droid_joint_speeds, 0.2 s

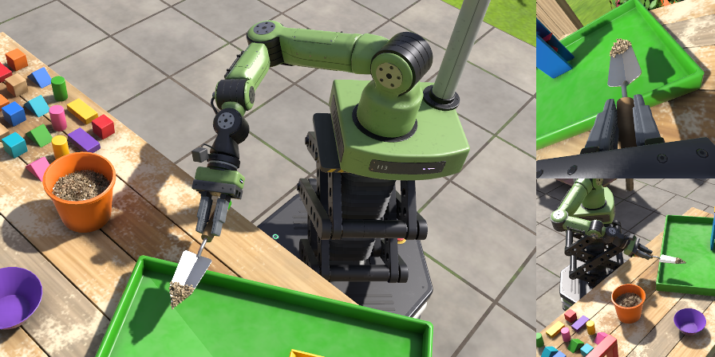R joints 128 104 82 112 28 -6 91, 276 -398 119, 84 -20 -50, -36 -90 -24, 23. Torso joints 107. Camera 1091 -412 1165, -67 10 -73, 6 99 9

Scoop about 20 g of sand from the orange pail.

[-0.17, -0.07, -0.18, 0.03, -0.20, -0.06, 0.03, 1.00, -0.002]
